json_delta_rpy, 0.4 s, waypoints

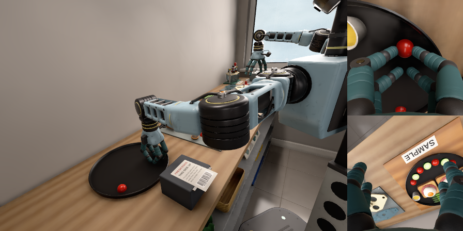R 564 -215 219, 0 0 -100, 0 100 0, 112, tips 19 -66 131, 19 66 131, -19 66 131, -19 -66 131. L 252 588 20, 1 0 -100, -81 -59 0, 18, tips 19 16 131, 19 -18 131, -19 -11 129, -19 10 129. Base. Camera -271 673 418, 87 -30 -39, -35 -93 -8

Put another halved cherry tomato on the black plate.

{"right": {"position": {"x": -0.1, "y": 0.0, "z": 0.0}}, "left": {"grip": 0.26, "thumb": {"thumb_x": 0.0, "thumb_y": 6.4, "thumb_z": -0.6}, "index": {"index_x": 0.0, "index_y": -6.2, "index_z": 0.1}, "middle": {"middle_x": 0.0, "middle_y": -8.5, "middle_z": 0.5}, "ring": {"ring_x": 0.0, "ring_y": 8.5, "ring_z": 0.5}}, "base": {"forward": -0.1, "left": -0.1, "turn_left": 0.0}}
